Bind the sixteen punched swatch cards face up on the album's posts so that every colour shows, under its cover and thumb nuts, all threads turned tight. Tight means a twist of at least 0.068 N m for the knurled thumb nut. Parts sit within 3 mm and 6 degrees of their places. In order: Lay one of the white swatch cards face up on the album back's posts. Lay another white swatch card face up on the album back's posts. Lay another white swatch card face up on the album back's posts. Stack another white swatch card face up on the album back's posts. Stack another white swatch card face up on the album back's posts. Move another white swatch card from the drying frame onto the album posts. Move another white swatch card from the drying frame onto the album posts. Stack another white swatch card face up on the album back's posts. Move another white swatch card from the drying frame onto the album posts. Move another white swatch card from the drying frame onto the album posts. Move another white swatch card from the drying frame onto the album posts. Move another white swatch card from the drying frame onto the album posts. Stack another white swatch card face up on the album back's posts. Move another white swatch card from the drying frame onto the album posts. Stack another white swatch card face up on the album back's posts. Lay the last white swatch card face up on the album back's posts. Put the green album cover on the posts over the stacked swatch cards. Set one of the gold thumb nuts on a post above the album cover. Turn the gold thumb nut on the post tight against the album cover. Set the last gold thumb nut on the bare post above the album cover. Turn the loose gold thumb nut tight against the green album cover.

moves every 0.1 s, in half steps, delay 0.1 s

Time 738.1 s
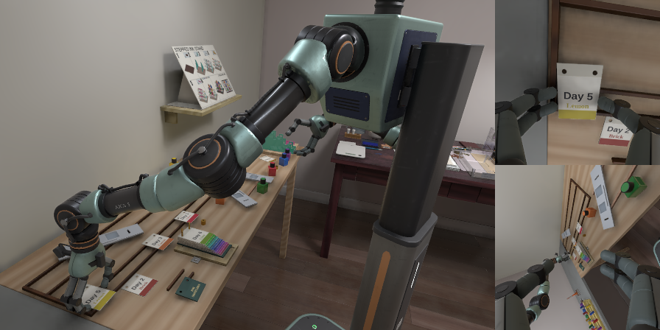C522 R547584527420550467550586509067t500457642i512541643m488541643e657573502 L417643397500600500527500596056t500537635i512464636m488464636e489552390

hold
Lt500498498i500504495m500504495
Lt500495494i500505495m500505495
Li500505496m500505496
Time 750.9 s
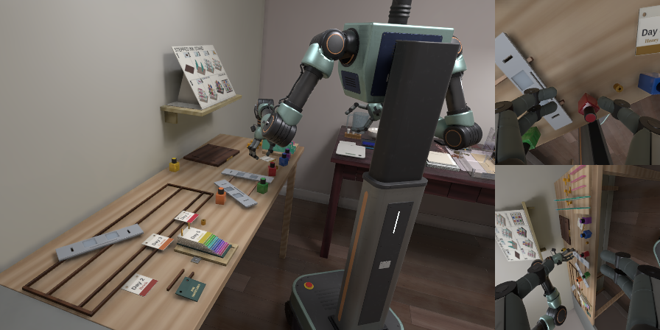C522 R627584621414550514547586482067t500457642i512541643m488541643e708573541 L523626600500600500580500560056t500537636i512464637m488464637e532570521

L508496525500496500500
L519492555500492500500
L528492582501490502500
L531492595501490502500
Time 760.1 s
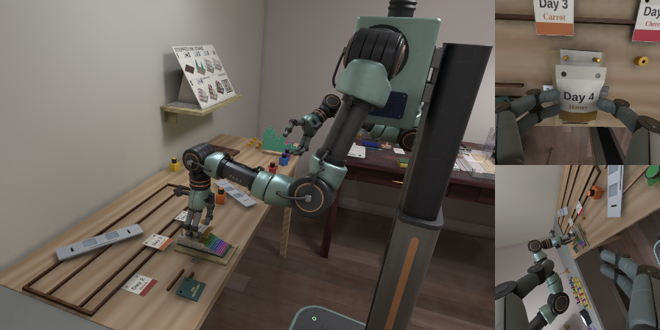C522 R543584525433550445545586523067t500457642i512541643m488541643e656573533 L473631452501600501535499594048t500534632i512469631m488469631e544577417

hold
L502498500
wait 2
L492498503498500498500
L483498508499502494500
L479498509499502494500
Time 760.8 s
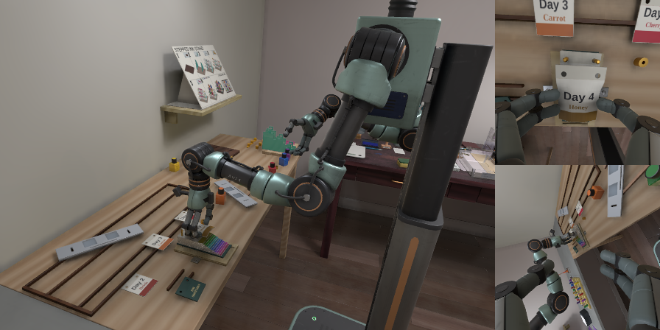C522 R543584525433550445545586523067t500457642i512541643m488541643e656573533 L471631453503600500535499594048t500534632i512469631m488469631e541577419

L485500508499500496500
L492504503498500498500
L498506500
L500506498
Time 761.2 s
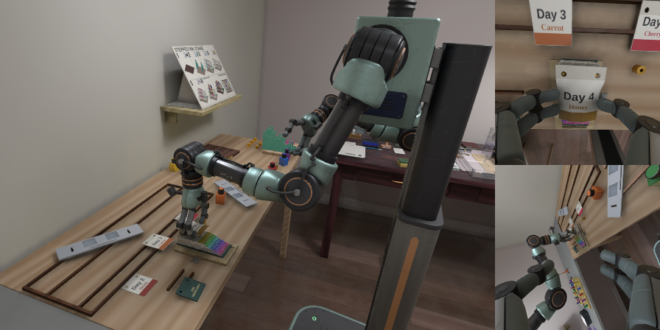C522 R543584525433550445545586523067t500457642i512541643m488541643e656573533 L469632454506600499536499593048t500534632i512469631m488469631e538576421

L500502500498500498500
L502500502
L504498503
L504498499
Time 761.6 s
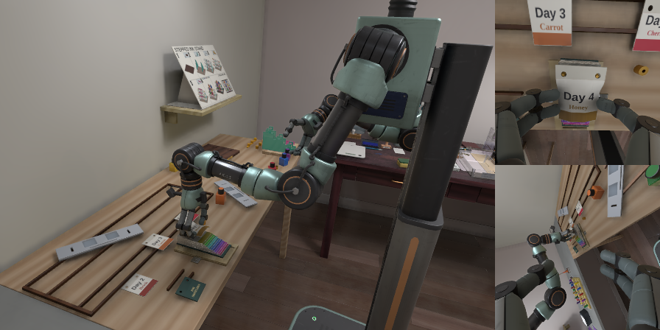C522 R543584525433550445545586523067t500457642i512541643m488541643e656573533 L469632454507600499536499593048t500534632i512469631m488469630e537576422

L505498497
L503498496
L501500496500500498500
L498500500
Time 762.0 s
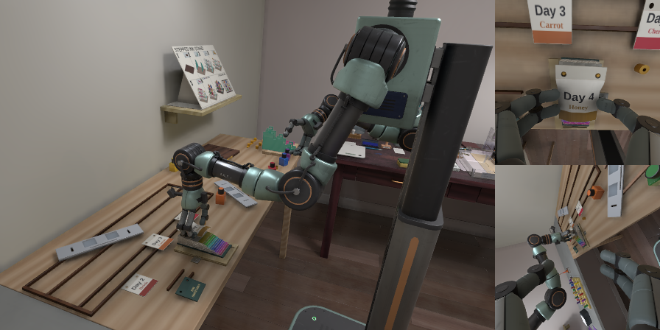C522 R543584525433550445545586523067t500457642i512541643m488541643e656573533 L469632454507600499536499593048t500534632i512469631m488469630e537576422

L500502502498500498500
hold
hold
L502498498
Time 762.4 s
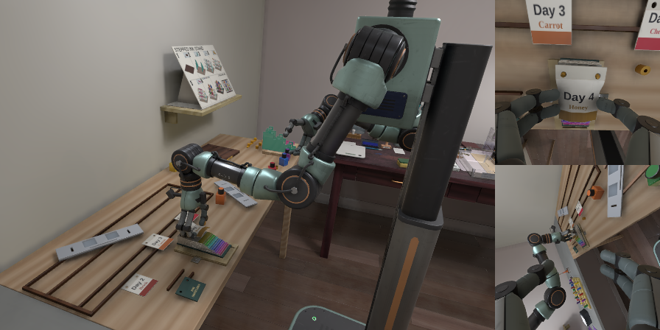C522 R543584525433550445545586523067t500457642i512541643m488541643e656573533 L469633454508600498536499593048t500534632i512469631m488469630e537575423

hold
hold
hold
L502506498503500507500
L505512497504500513500
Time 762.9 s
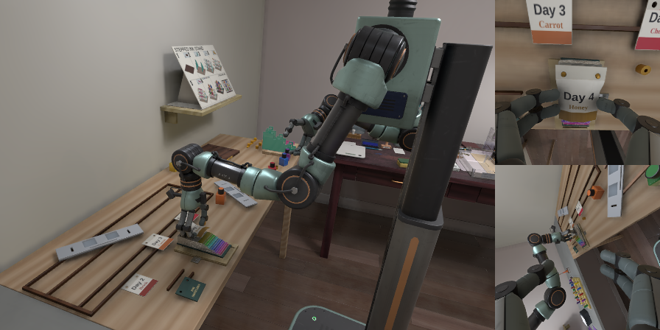C522 R543584525433550445545586523067t500457642i512541643m488541643e656573533 L469633454507600499536499593048t500534632i512469631m488469630e537576422

L505514495505500511500
L503510496i500502499m500501500
Lt500499500i500501500
L500496500t500501501i500499500m500499500
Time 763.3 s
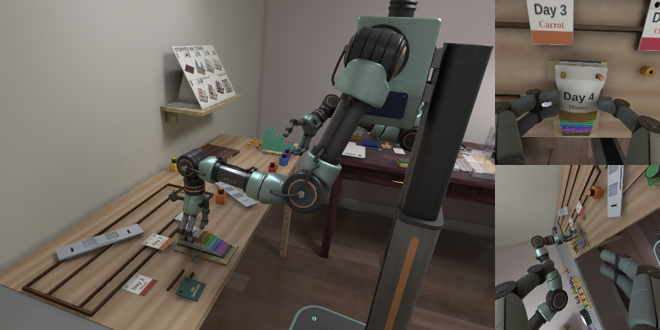C522 R543584524433550445545586523067t500457642i512541643m488541643e656573533 L469636453502600500536499593048t500534632i512470630m488469631e540577420

L502488502500500502500t500503504i500497502m500497502
L502484502t500503505i500496504m500496504
L504486503499502504500t500505506i500494507m500494507
L504488501t500504506i500493510m500493510
